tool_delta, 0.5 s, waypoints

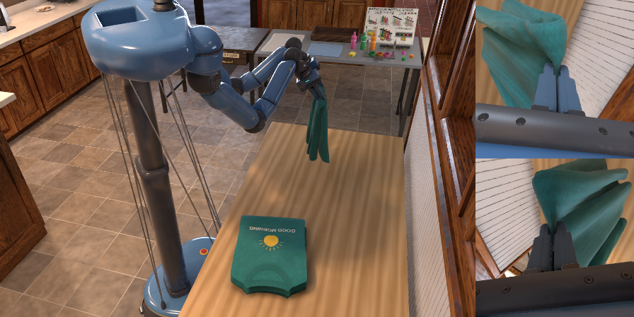R 326 799 1546, 56 82 -8, -81 57 11, 8. L 345 798 1675, 57 82 -8, 81 -58 -12, 6. Base. Camera 2034, -3 58 81, 100 4 0

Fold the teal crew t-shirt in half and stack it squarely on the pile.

R500500500500500500499 L500500500500500500501 B500505469
